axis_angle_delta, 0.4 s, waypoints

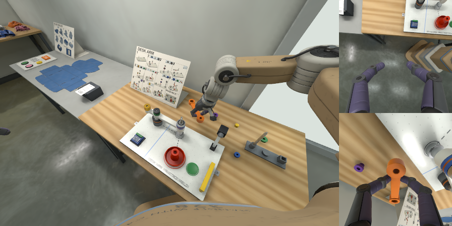R 477 -263 931, 28 0 -96, -1 100 -1, 17, tips 0 -17 145, 0 17 145. L 357 357 1188, 23 -19 -95, -64 -77 0, 50, tips 0 34 146, 0 -33 147. Base. Head -13 49. Camera 94 -16 1434, 64 -15 -75, -22 -98 0

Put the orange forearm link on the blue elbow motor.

right position: 0.2 2.5 3.7; rotation: 0.01 0.00 1.00 33.3; gripper: 0.2; thumb: 0.0 2.7 -1.5; index: 0.0 -4.0 -2.4
left position: 0.0 0.0 0.1; gripper: 5.0; thumb: 0.0 0.1 0.0; index: 0.0 0.0 0.0
base: 0.0 0.0 0.0
